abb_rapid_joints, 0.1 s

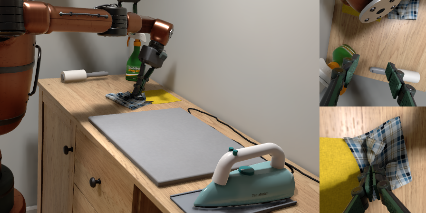R joints 94 9 -84 37 109 -102 -58, 641 -7 855, -40 -10 -91, -88 -22 42, 2. L joints 113 55 -92 89 114 -85 -36, 662 180 1067, 0 0 -100, -100 -1 0, 58. Torso joints 348. Camera -244 -1626 1431, 50 81 -32, 86 -49 10
T_ROB_R: MoveAbsJ [94.2,9.3,-84.0,36.7,109.3,-101.9,-58.4], vmax, fine, tool0;
T_ROB_R: g_MoveTo 2.4;
T_ROB_L: MoveAbsJ [112.8,55.4,-92.0,88.7,114.3,-85.4,-36.0], vmax, fine, tool0;
T_ROB_L: g_MoveTo 58.2;
Set_torso [348.0];

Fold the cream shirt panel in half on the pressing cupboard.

T_ROB_R: MoveAbsJ [93.9,9.5,-84.1,37.2,108.9,-101.1,-58.2], vmax, fine, tool0;
T_ROB_R: g_MoveTo 5.5;
T_ROB_L: MoveAbsJ [112.7,55.3,-92.0,88.6,114.3,-85.4,-36.0], vmax, fine, tool0;
